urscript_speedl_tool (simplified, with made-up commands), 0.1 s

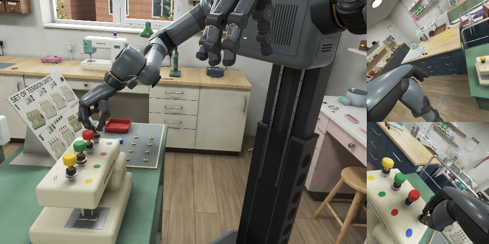R -239 358 753, -1 100 0, -96 -1 -29, 4, tips 16 36 123, 24 56 125, 6 57 125, -13 42 58. L 83 56 393, 0 100 0, 78 0 62, 96, tips 17 13 122, 29 -106 123, 6 -107 125, -18 -107 121. Camera 597, 2 40 92, 100 -6 0

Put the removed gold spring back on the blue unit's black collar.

right: speedl(in_tool([0.000, -0.003, 0.004, 0.00, 0.00, 0.00]), a=5)
right: rq_move(251)
right: set_thumb([-0.005, -0.031, 0.005])
right: set_index([0.000, 0.025, 0.005])
right: set_middle([0.000, 0.020, 0.009])
right: set_ring([0.000, 0.000, 0.000])
left: speedl(in_tool([0.000, 0.000, 0.000, 0.00, 0.00, 0.00]), a=5)
left: rq_move(0)
left: set_thumb([0.000, 0.000, 0.000])
left: set_index([0.000, 0.000, 0.000])
left: set_middle([0.000, 0.000, 0.000])
left: set_ring([0.000, 0.000, 0.000])
